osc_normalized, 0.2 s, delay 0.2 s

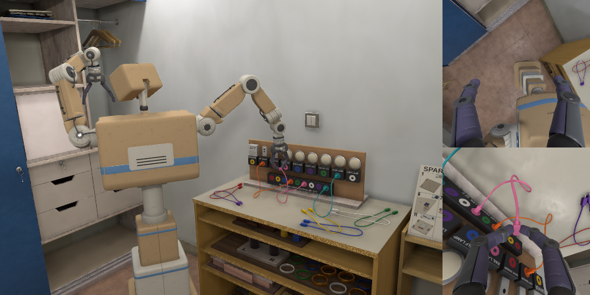R 36 -691 187, 13 -11 -99, 20 98 -8, 6, tips 0 -11 145, 0 12 146. L 333 197 588, 15 -1 -99, 0 -100 0, 126, tips 0 75 146, 0 -74 147. Base. Camera -1587 129 741, 93 -28 -23, -30 -95 -5

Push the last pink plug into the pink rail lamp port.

[0.156, -0.084, -0.052, -0.030, -0.155, -0.434, 1.00, 0.000, 0.000, 0.000, 0.000, 0.000, 0.000, 0.000, 0.000, 0.000, 0.000, 0.000, 0.000, -1.00, 0.000, 0.000, 0.000, 0.000, 0.000, 0.000, 0.000, 0.000, 0.000]
